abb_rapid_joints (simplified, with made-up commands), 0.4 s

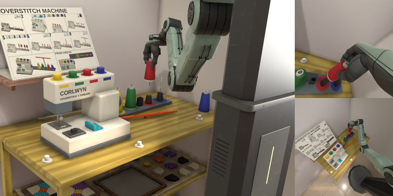R joints 32 43 84 14 -82 -15, 751 -331 241, 17 -3 -99, 96 -21 17, 37, tips 19 26 148, 31 81 150, 8 82 150, -14 51 67. Torso joints 594. Base. Camera -598 759 615, 74 -60 -31, -61 -79 6
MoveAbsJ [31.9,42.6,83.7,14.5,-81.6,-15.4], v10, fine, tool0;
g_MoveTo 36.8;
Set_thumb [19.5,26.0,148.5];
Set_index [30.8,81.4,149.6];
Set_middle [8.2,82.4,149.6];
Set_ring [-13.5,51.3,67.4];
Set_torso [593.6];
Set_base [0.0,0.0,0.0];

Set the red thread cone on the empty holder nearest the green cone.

MoveAbsJ [31.9,39.8,81.4,14.7,-76.6,-16.7], v150, fine, tool0;
g_MoveTo 22.3;
Set_thumb [20.5,43.3,145.0];
Set_index [29.7,73.5,147.6];
Set_middle [8.0,74.1,147.2];
Set_ring [-13.5,50.8,67.6];
Set_base [-0.2,0.0,0.0];
